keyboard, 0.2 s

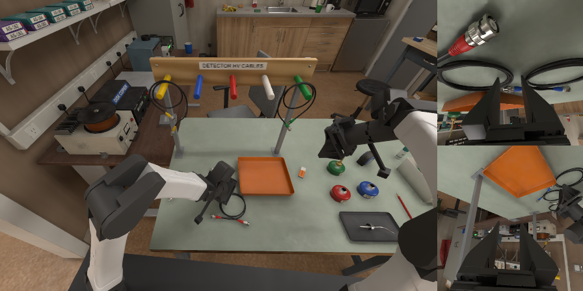R 343 443 395, -49 72 49, -71 -1 -70, 33. L 19 694 374, 35 80 50, -82 0 57, 34. Head 5 46. Camera 1508, 0 72 70, 100 0 0

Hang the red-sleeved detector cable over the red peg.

L> d1 w1 x32
